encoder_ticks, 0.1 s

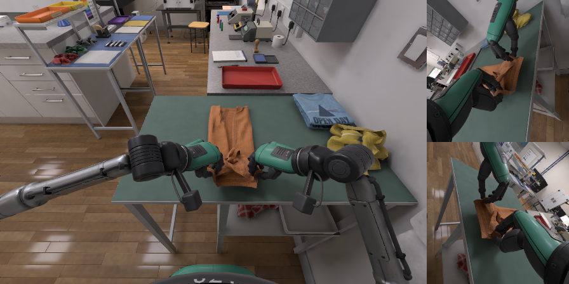R joints -7 20 -4 141 40 -84 -22, 354 -124 964, 14 7 -99, 66 74 15, 0, tips 16 43 122, 20 58 126, 4 57 125, -12 52 122, -28 54 110. L joints 44 48 -63 135 36 -62 28, 359 8 965, 14 -8 -99, -62 77 -15, 1, tips 17 -44 121, 22 -60 125, 4 -60 124, -12 -56 122, -28 -58 109. Torso joints 321. Base. Head 0 45. Camera 104 0 1376, 67 0 -74, 0 -100 0
1968,2274,2007,3655,2499,1096,1795,0,16,43,122,20,58,126,4,57,125,-12,52,122,-28,54,110,2545,2598,1326,3589,2452,1343,2362,1,17,-44,121,22,-60,125,4,-60,124,-12,-56,122,-28,-58,109,321,0,0,2048,2048,2560

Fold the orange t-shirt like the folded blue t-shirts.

1969,2263,2010,3673,2468,1137,1769,0,18,59,115,20,45,121,5,51,123,-12,51,122,-28,54,110,2552,2598,1331,3607,2390,1342,2366,0,17,-56,116,21,-50,121,5,-55,122,-12,-56,122,-28,-58,109,321,0,0,2048,2048,2559
